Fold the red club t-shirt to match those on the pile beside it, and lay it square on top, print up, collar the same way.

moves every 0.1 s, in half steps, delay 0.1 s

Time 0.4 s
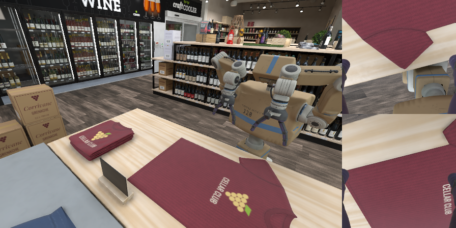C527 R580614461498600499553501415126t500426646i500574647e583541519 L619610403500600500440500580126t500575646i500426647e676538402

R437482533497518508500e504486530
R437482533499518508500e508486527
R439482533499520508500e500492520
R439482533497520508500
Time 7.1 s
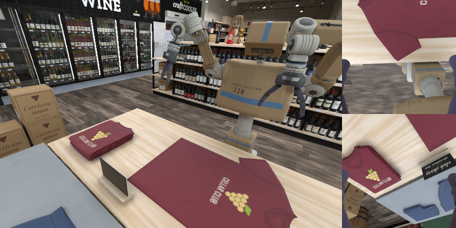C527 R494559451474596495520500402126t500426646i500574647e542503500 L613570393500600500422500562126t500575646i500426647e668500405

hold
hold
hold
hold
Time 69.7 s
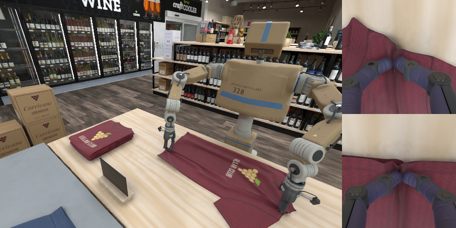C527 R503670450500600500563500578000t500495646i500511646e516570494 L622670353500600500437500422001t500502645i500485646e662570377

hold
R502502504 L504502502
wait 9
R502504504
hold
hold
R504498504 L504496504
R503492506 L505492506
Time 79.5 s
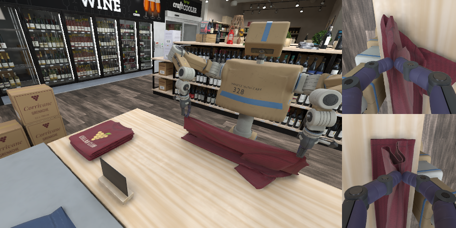C527 R531628486520595525559468574000t500496646i500511646e511533516 L652628389520595525440532426000t500502645i500485646e686534375

R484522479 L484522481
R484524479e496528480 L484524479498500504500
R484524481496500502500e497524482 L484522479496500504500
R484522481496500504500e502516480 L484522479
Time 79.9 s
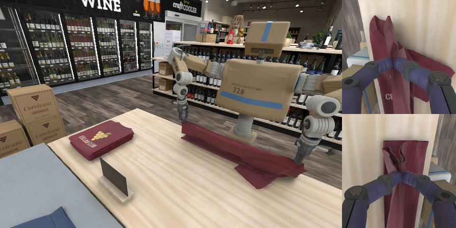C527 R527634481519596523560470575000t500496646i500511646e511538511 L648634384518596523440529426000t500502645i500485646e681538374

R484522481 L484524479496500502500
R484524479498500504500 L484524481496500504500e482532495
R484524479496500504500e497532484 L484522481
R484522479 L486524479496500504500
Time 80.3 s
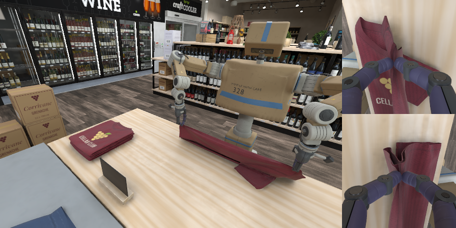C527 R523640476516596521560473575000t500496646i500511646e511543507 L644640379517596521439526425000t500502645i500485646e677543373

R484524481496500502500 L484524479
R484524481496500504500 L484522481
R484522481 L484522481496500502500
R484522481498500504500 L484522481496500504500
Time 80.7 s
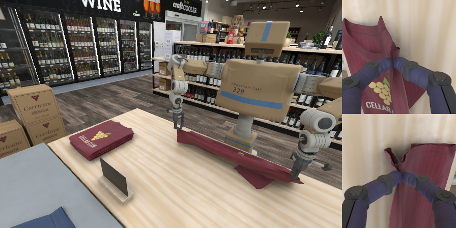C527 R519645471515597519561476576000t500496646i500511646e511547504 L641645374516597519439525425000t500502645i500485646e674546373

R486522481496500504500 L484522481496500504500e484532499
R486522481e503530482 L486522481
R486522481496500502500 L486524481496500504500
R484524481496500504500 L484524481
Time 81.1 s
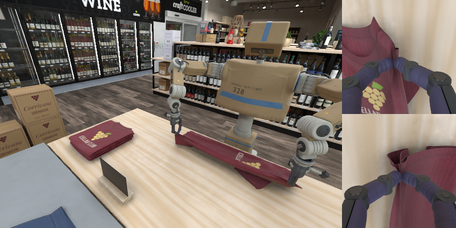C527 R516650467514598517561478576000t500496646i500511646e513551500 L637650369514598517439522424000t500502645i500485646e670551373

R484522481 L484522481
R483522483498500504500 L486522481496500504500
R485522483496500504500e510534479 L486522481e484532505
R486522481 L486522481496500504500
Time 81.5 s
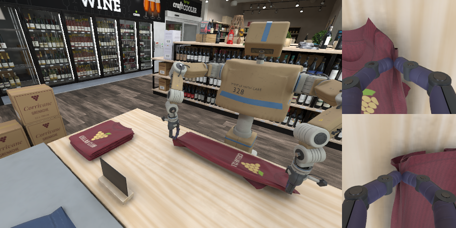C527 R511656462512598516561480576000t500496646i500511646e514556496 L633656365512598515439520424000t500502645i500485646e666556374

R486524481498500502500 L483524483
R486522481496500504500 L484522481496500502500
R485520483 L485520483496500502500
R491512491 L493510491
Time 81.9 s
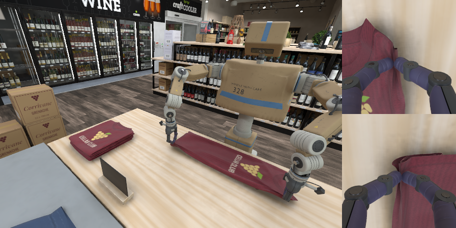C527 R507662457511599513562483577000t500496646i500511646e518563490 L629662359511599513438517423000t500502645i500485646e659563377

L500502498498500502500
R502496502
hold
hold
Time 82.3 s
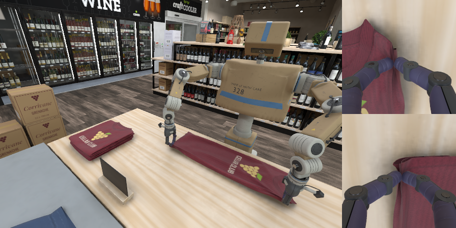C527 R507664456510599513562484577000t500496646i500511646e518564490 L628663358510599512438516423000t500502645i500485646e659564377

hold
hold
R500500500498500502500 L498500500
R498502498 L496502496498500502500
R496504496498500502500 L495504494
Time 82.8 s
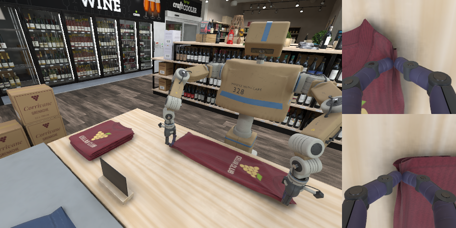C527 R506664455509599512562485577000t500496646i500511646e519564490 L627664358509599512438515423000t500502645i500485646e658564377

R497504494498500502500 L497504494498500502500
R496504496498500504500 L496504496498500502500
R496502496e509518491 L496504496496500502500
R496504496498500502500e511520491 L496504496
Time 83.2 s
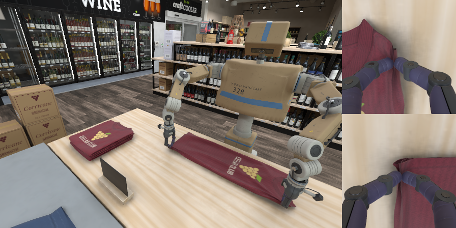C527 R504666453508599510562487577000t500496646i500511646e519566489 L626666356508599510438513423000t500502645i500485646e657566378

R496504496496500502500 L494504496498500502500
R496504496496500504500 L494504496498500504500
R498506498 L496506496496500504500
R498504496498500502500 L496504496496500504500
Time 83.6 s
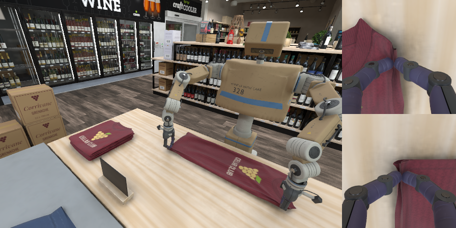C527 R503667452506599508562490577000t500496646i500511646e520568488 L624667354507599508438511422000t500502645i500485646e656567379

R498504496496500504500 L496504496
R498502500 L498502498498500502500
hold
hold
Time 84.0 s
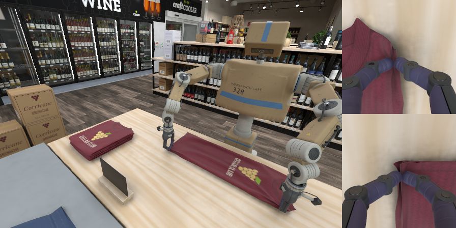C527 R502668451505600507563492578000t500496646i500511646e520569488 L623668353505600507438509422000t500502645i500485646e655568379

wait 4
L504496504
hold
hold
hold
R502496502t500524485i500464477 L502498502t500479486i500536479
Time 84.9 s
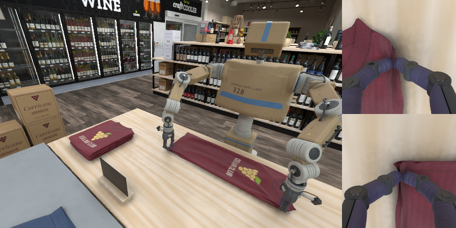C527 R502668451505600506563492578000t500496646i500511646e520569488 L623668353505600507438509422000t500502645i500485646e656568379

R500496500t500503495i500485491 L500496500t500499496i500516492
R500496498t500479500i500513499 L500496500t500524501i500490500
R500496500t500474501i500524501 L500496500t500526501i500480501
R500496500t500471501i500528502 L500496500t500531501i500474502
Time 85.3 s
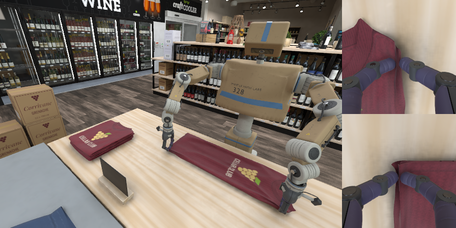C527 R502668450505600507563492578023t500479646i500519645e521569488 L622668352505600507438509422024t500520646i500480645e655569380

R500496500t500485500i500517501 L500494500t500516500i500485501
R500492500t500495500i500506500 L500492500t500506500
R500486498 L500486500
R500484498500500500500 L500484498
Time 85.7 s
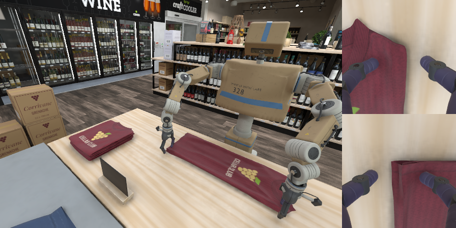C527 R501667449505600506563492578054t500465646i500535646e521569486 L622667351505600507438509422054t500535646i500465646e654568380

R500482500 L500482500
R502476502498500502500 L502478502498500502500
R504470504496500504500 L504472504496500504500
R504468504494500503500 L506468504494500503500e525482488
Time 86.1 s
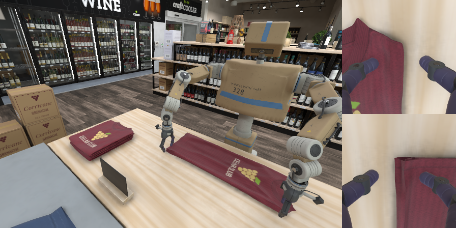C527 R501663448503600505563494578053t500465646i500535646e519565489 L621663351504600505438507422053t500535646i500465646e656564378

R503468506494500503500 L504466504494500505500
R502468504494500503500 L502466504494500505500
R506470502496500504500 L502470506494500503500
R526476496498508502500 L491476511496508502500
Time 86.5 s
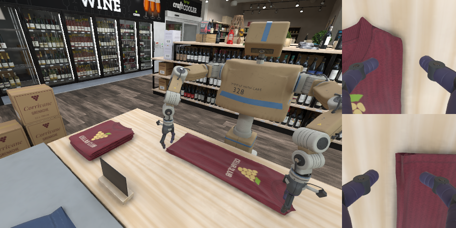C527 R501657448500600500563499578053t500465646i500535646e515560494 L621656351501600500437500422053t500535646i500465646e663560375

R549482490500514500500 L481482516498514500500
R559484485500518500500 L476486518498518500500
R562486483500518500500 L476488520500518500500
R559488485500518500500 L476488520500516500500
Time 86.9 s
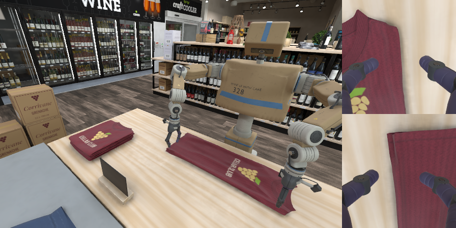C527 R512654445500600500572500570053t500465646i500535646e516559493 L616654354501600499428499430053t500535646i500465646e659558377

R559486485500518498500 L476486520498518498500
R561486485500518498500 L476486520498518498500
R559486487500516500500 L474486518498518500500
R559486485500516500500e519494469 L476486518498518500500
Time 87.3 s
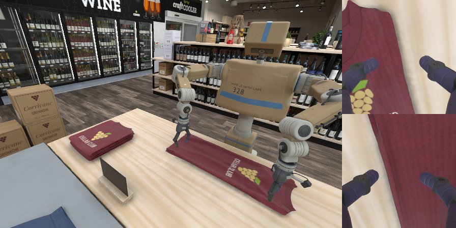C527 R523651442500600500579500561053t500465646i500535646e517559491 L611652357501600498421500439053t500535646i500465646e655556378

R559486485500518500500e521486466 L476486520498518500500
R559486485500518500500e523490468 L476486520498516500500
R559486485500518498500e525486468 L474486520498516500500
R559486485500518498500e527486468 L476486518498518500500
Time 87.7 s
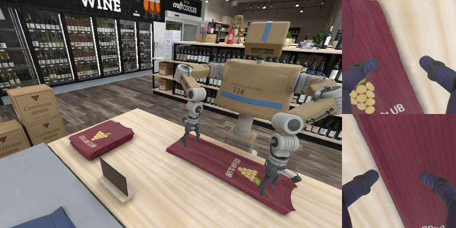C527 R536649438500600500587500550053t500465646i500535646e521557486 L605649361501600496414499450053t500535646i500465646e651555381

R559486485500516500500e529494468 L476486518496518500500
R561488485500516500500e531496468 L476488520498518498500
R557486485500518500500e537484467 L476486520498518498500
R557486485500518500500e535486469 L474486520498518500500
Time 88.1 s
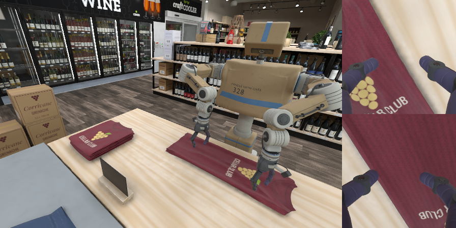C527 R548647434500600500592500538053t500465646i500535646e527554479 L600647364502600494408499462053t500535646i500465646e646553384

R559484485500518498500 L474484520498518500500
R561488487500518498500 L476486520498518500500
R559486485500518500500e543486469 L476486518498516500500
R557486485500516500500e549482470 L476488520498516500500
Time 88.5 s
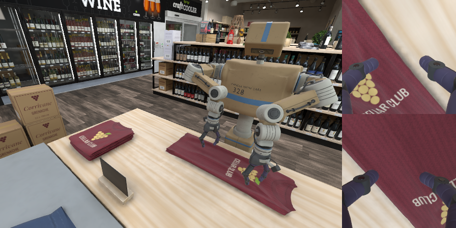C527 R561644431500600500597500525053t500465646i500535647e534552473 L594644368501600492403499475053t500535646i500465646e641551388

R557486485500518500500e544492474 L474488520498518500500
R557488487500518500500e538504477 L476488518496518498500
R559484485500518500500e544502476 L474484518496518500500
R559486485500516500500e552492476 L476486520498518500500
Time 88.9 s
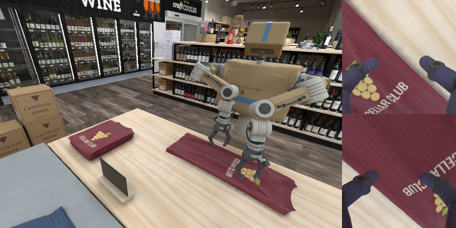C527 R573642427500600500599500512053t500465646i500535647e544550467 L588642372501600490401500488053t500535646i500465646e636550393

R555488486500516500500e544490482 L478486518498516500500
R535492493e529498488 L489490513
Re508498497
L502498504500502500500
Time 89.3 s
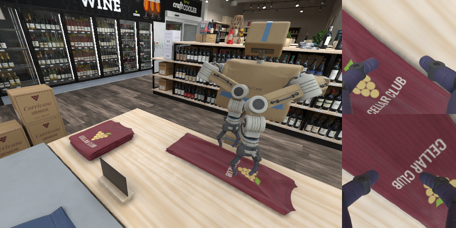C527 R583640424500600501600500503053t500465646i500535647e553549463 L584640374500599489400500497053t500535646i500465646e633549397

hold
L502498502500500500500
hold
hold
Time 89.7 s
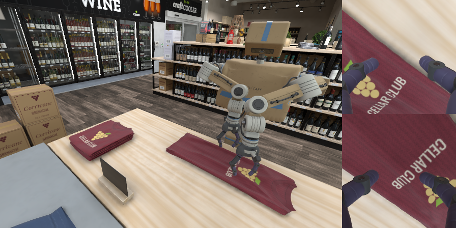C527 R582640424500600500600500503053t500465646i500535647e553548463 L584640374500599490400500497053t500535646i500465646e632549397

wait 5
R500496502 B499501497
B498506489
L504496504 B495512477
B492518465
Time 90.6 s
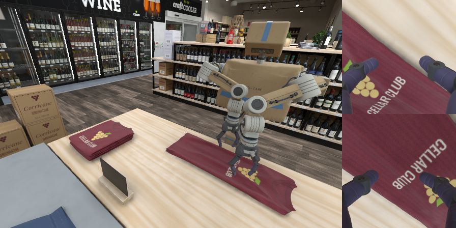C527 R582640425500600500600500501053t500465646i500535647e555548466 L582640375500599490400500500053t500535646i500465646e632549396

R504498502 B490524454
B488529445
R502498502500502500500 B487533436
B486537430
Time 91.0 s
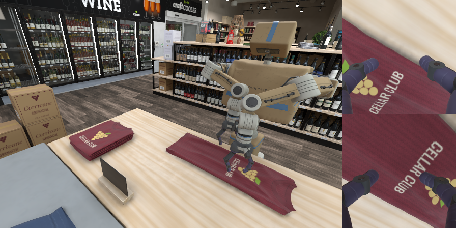C527 R585640430500600500599500486053t500465646i500535647e564548475 L577640381499599490401500514053t500535646i500465646e629549394

R502498500 B485539427
B484540424
B484540423
B485540425
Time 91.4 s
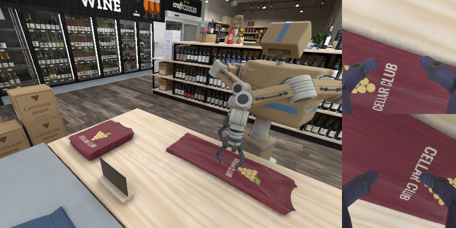C527 R589640436500600500594500466053t500465646i500535647e575548483 L572640389497599490406500534053t500535646i500465646e626549393

B485539428
B486534435
B488530442
B490525452
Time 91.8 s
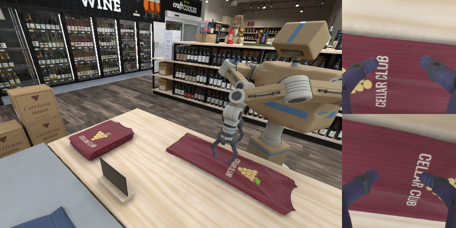C527 R594640442500600500585500447053t500465646i500535647e592548491 L568640399495599491415500553053t500535646i500465646e621550392

B491521461
B494514473
B497508485
hold
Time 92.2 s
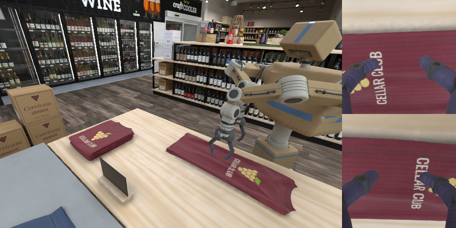C527 R598640444500600500578500437053t500465646i500535647e601548493 L566640405493599492422500563053t500535646i500465646e618550391

hold
hold
hold
hold
